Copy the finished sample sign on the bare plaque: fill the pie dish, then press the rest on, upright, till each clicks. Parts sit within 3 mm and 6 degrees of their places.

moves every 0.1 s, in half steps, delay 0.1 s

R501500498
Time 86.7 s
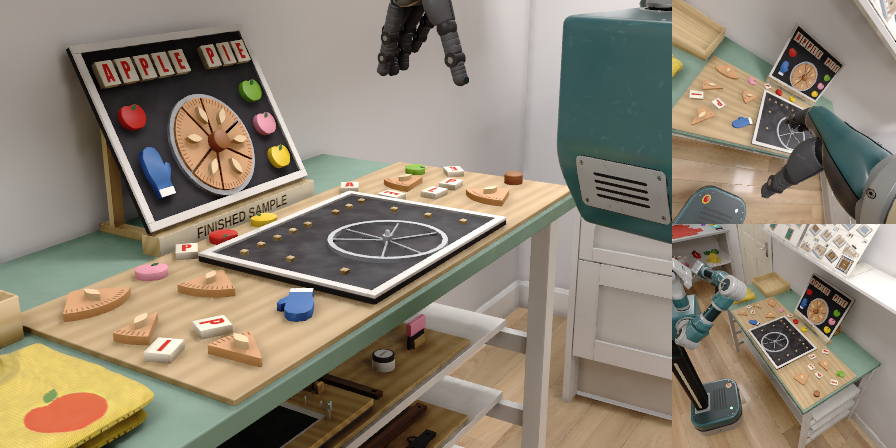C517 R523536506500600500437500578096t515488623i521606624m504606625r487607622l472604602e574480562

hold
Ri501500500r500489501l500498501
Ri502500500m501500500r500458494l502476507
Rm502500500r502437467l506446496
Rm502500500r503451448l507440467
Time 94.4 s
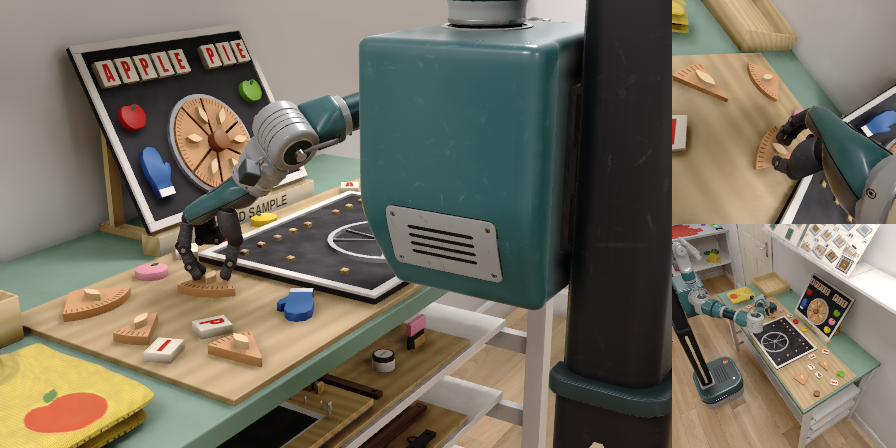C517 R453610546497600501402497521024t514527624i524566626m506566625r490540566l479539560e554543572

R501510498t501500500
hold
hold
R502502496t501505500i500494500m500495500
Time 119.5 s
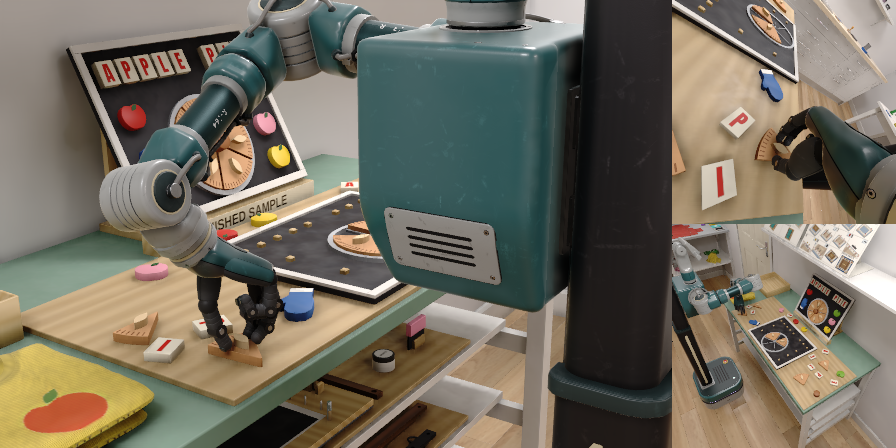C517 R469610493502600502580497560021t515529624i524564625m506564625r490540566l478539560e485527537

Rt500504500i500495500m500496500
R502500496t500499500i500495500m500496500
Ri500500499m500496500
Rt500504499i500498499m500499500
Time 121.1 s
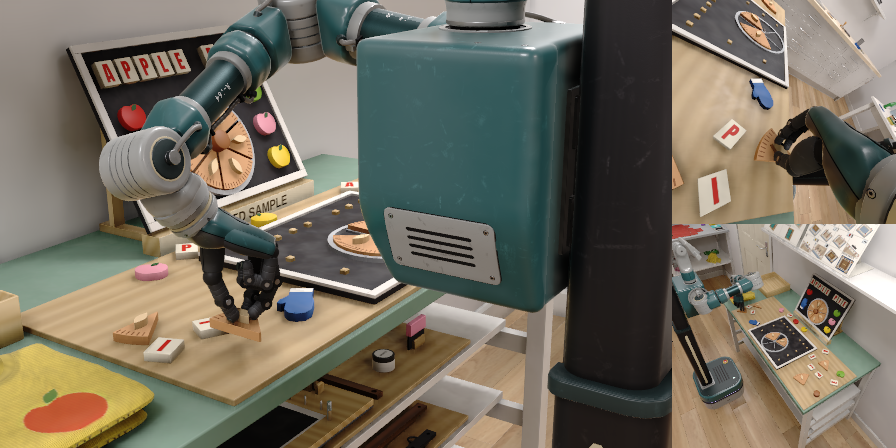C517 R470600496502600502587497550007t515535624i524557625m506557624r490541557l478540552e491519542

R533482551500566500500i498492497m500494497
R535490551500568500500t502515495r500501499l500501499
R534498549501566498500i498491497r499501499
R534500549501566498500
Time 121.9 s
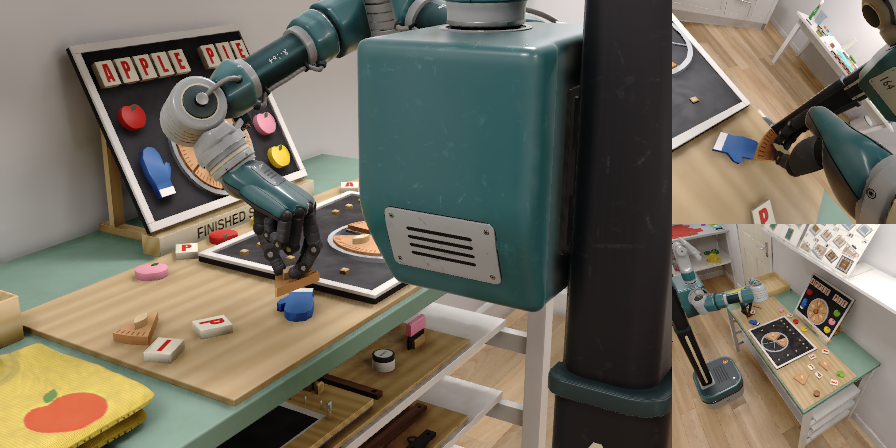C517 R484597517503600499591497459007t515536624i524558626m506557624r490543556l478542551e524520566

R534500549501566498500
R534498549501566498500
R534500549498566499500
R534500549500566500500
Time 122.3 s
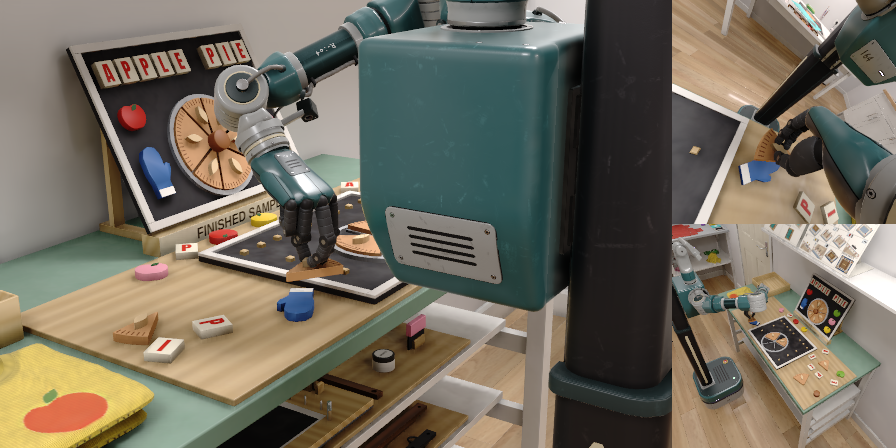C517 R491597528503600498562497422007t515535624i523558625m506557624r490543556l478542551e546522571

R534500549500566500500
R532498548500566500500
R532498548500566500500
R534500549502566501500
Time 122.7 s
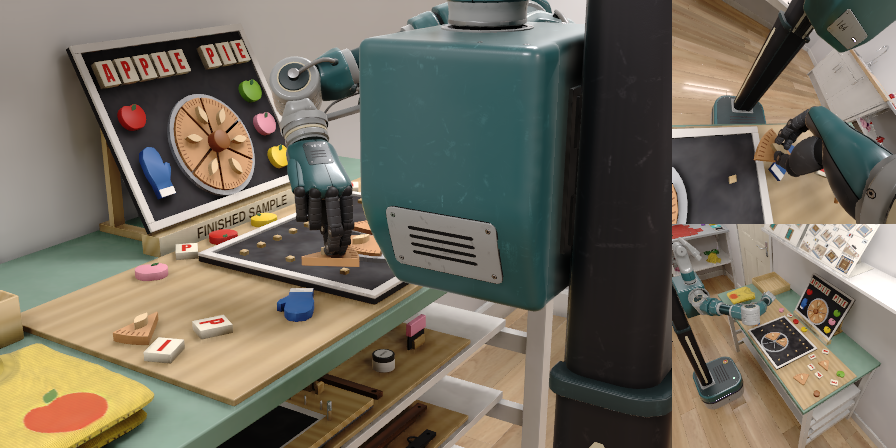C517 R497597539501600496519496402007t515535624i523558625m506557624r490543556l478542551e568526571

R536500550503566499500
R534500549501566498500
R532498548500564500500
R534498549502564501500
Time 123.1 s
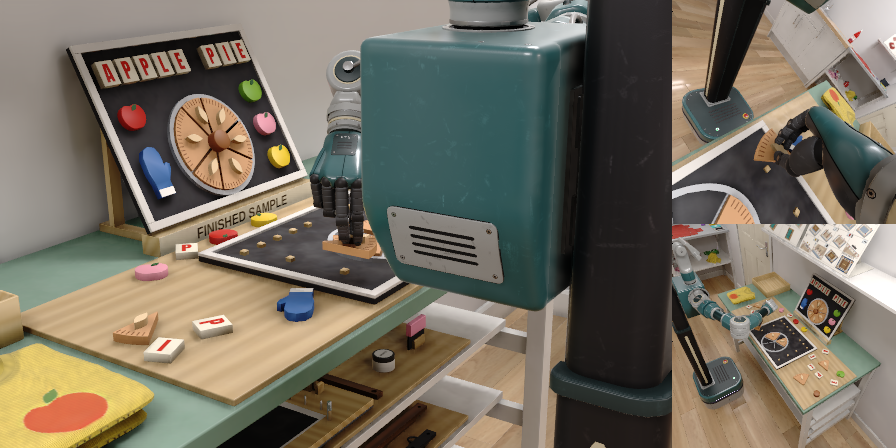C517 R504597549500600497472497404007t515535624i523558625m506557624r490543556l478542551e589532565

R534498549502566501500
R534500549500566500500
R534500549500566500500
R534500549500566500500
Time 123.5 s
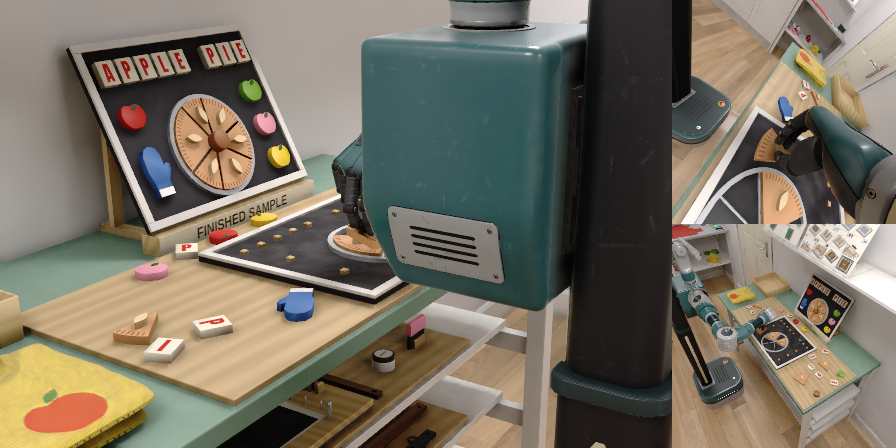C517 R511597560498600497432497427007t515535624i523558625m506557624r490543556l478542551e605540556

R535502547502566501500
R533508546503564499500e549530451
R525516534501548498500
R514522519500528500500
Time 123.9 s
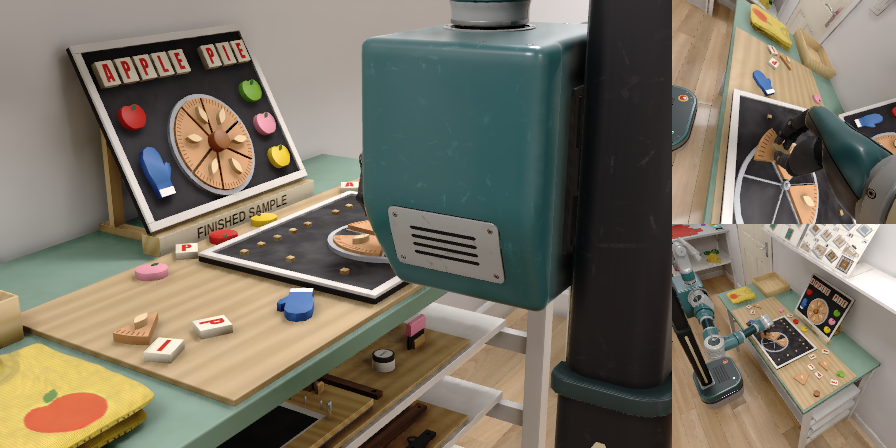C517 R518598571497600499406497465007t515535624i523558625m506557624r490543556l478542551e615545546

R506520507500512500500
R502510501
R499502497502502501500
R499500497
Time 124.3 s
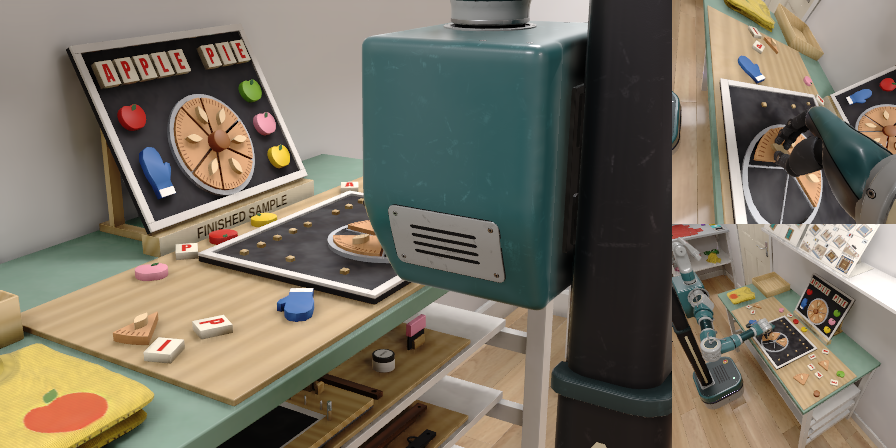C517 R519601572497600499404497473007t515535624i523558625m506557624r490543556l478542551e616546545

hold
hold
hold
R503506499491498496500
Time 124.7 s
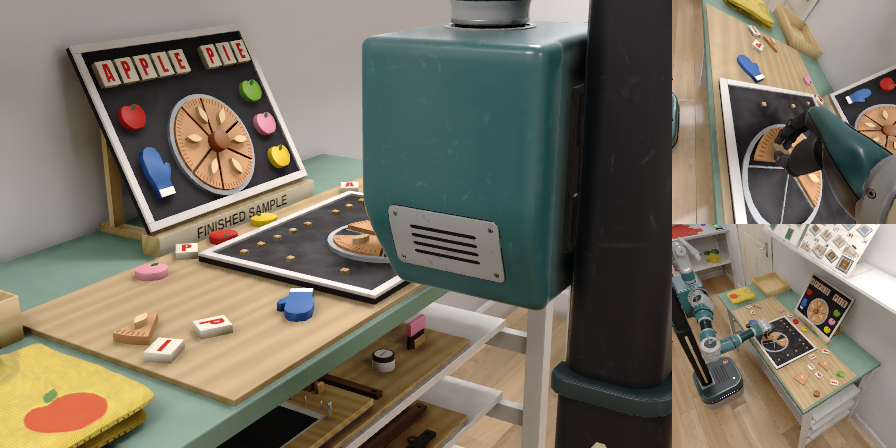C517 R519602572497600499403496474007t515535624i523558625m506557624r490543556l478542551e616546545

R507510499483498495500
R504514500484500496500
R502514501490500498500
R500512500
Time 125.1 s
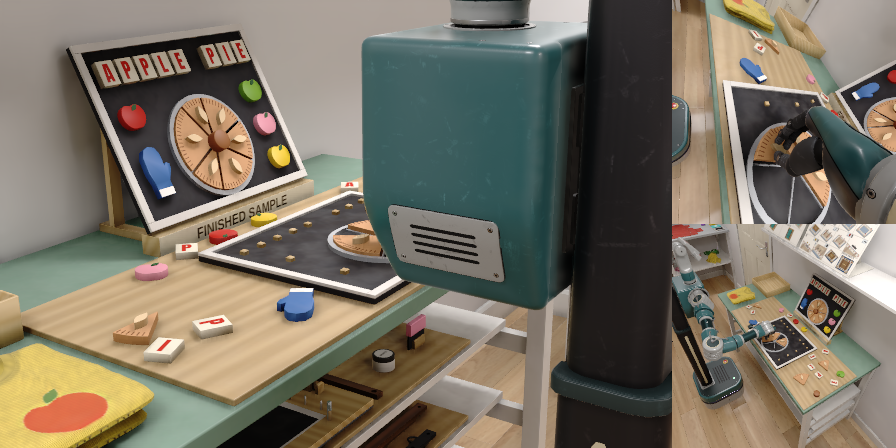C517 R520604572500599490404497474007t515535624i523558625m506557624r490543556l478542551e614544548

R500508500498500499500
R499504502
R498502504502500501500
R498502499508500501500
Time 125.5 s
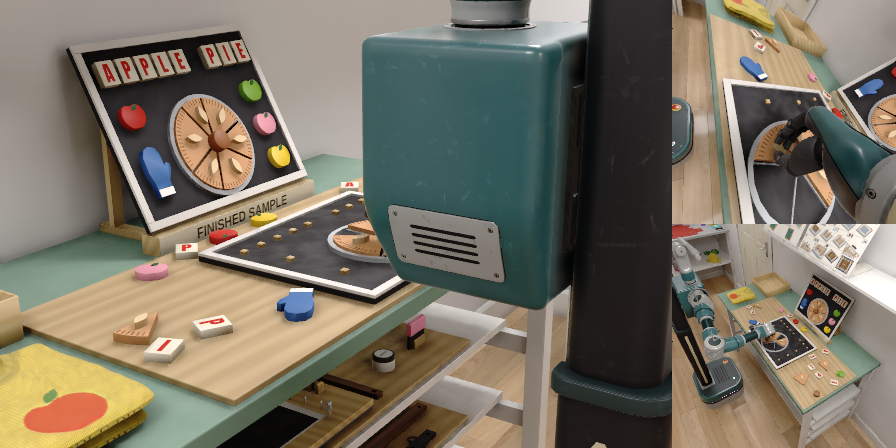C517 R520606573500599489404497474007t515535624i523558625m506557624r490543556l478542551e613544549

R500506494512500503500
R501506492512500503500
R503506493510500502500
hold
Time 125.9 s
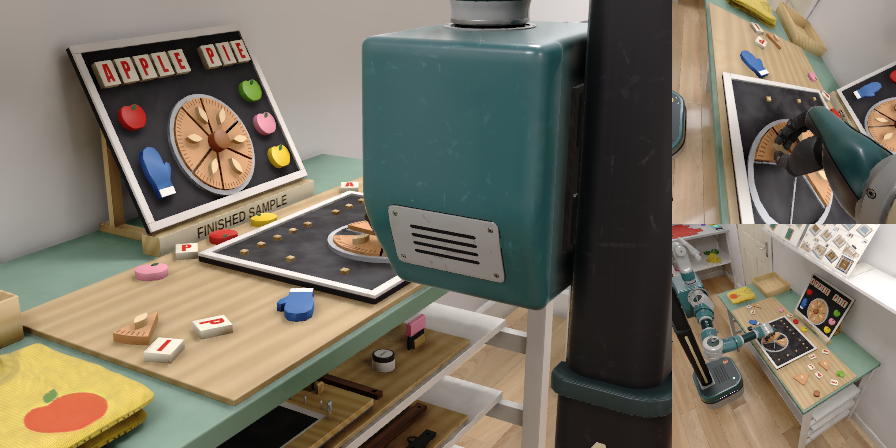C517 R520607573498600496404497473007t515535624i523558625m506557624r490543556l478542551e615544547

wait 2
Rt502512496i499493497m499495498
R499498497t501504499i500498499m500498499
Rt500499500i500501500m500501500
Rt500499500
R501498498t500498500i499502500m500502500
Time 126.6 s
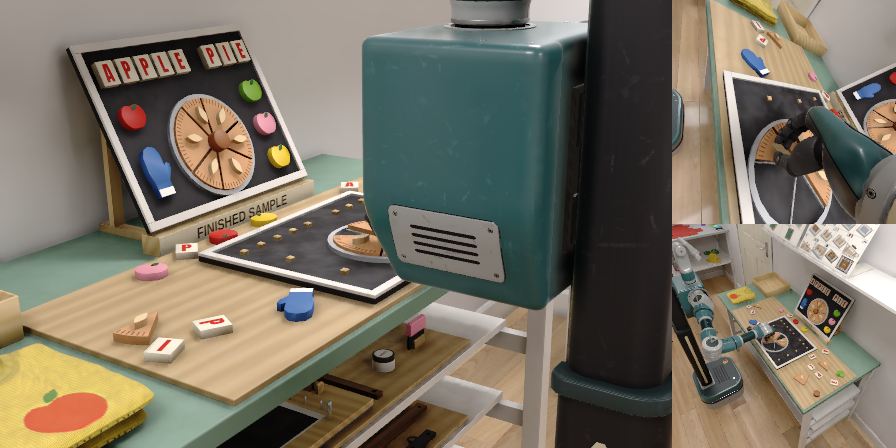C517 R520607573498600497404497473011t515533624i523560626m506559625r490543556l478542551e615544546

Rt500498500i500502500m500502500
Rt500494500i500507500m500506500r500499501l500499501
R501494498t500495500r500500503
R502470496i500504500m500504501r500499504l501498505
R502446496m500502501r500499503l501499504e508510490
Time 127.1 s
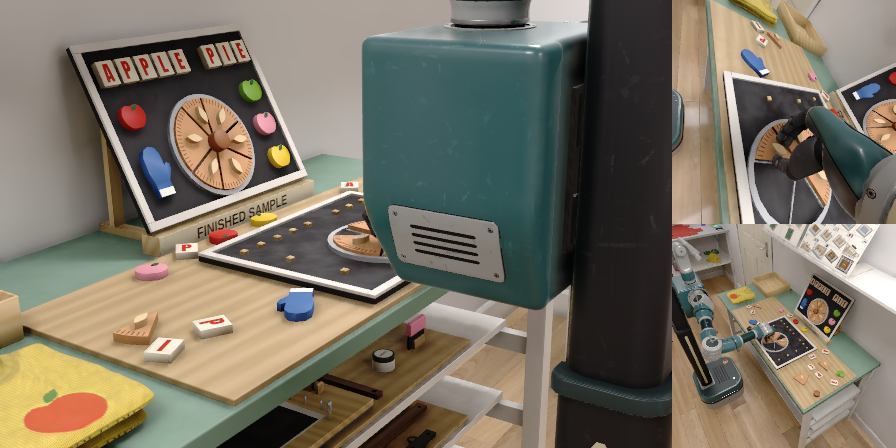C517 R520605573498600497404497473023t515528624i523566626m506565625r490542559l478540553e616544546

R500436496r500497504e505510493
R499442497m500501500r500498504l501499503e501506498
R499464497t500499501r500498503
Rr500500502l501499502
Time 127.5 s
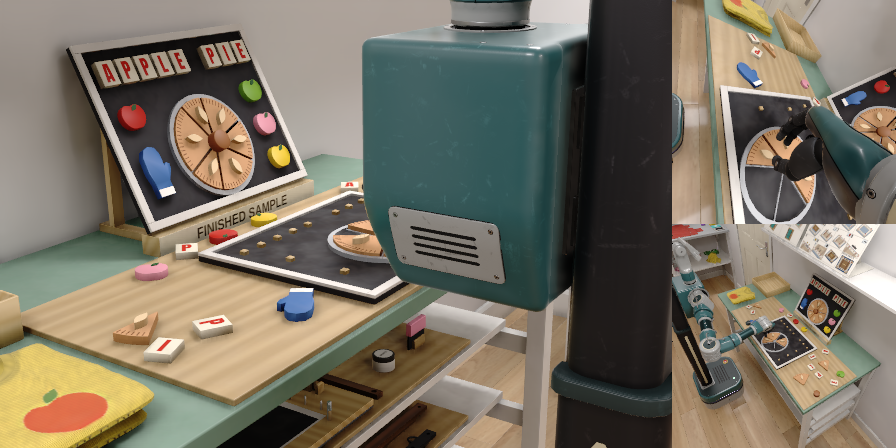C517 R520594573498600497404497473024t515527624i523566626m506566625r490540564l479539557e616546545

Rr500500502l500500502
hold
Rr500501501
B500496500
B500489500
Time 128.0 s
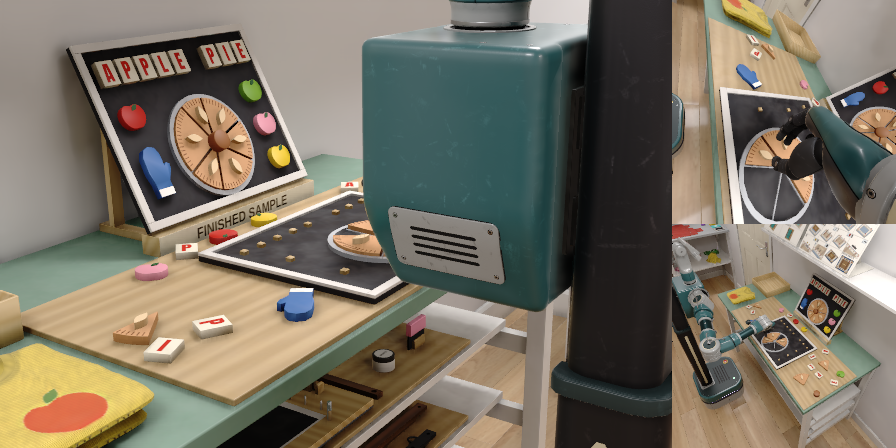C517 R520594573498600497404497473025t515527625i523566626m506566625r490540566l479539559e617546545

B500480500
B501473500
B501466500
B501461500
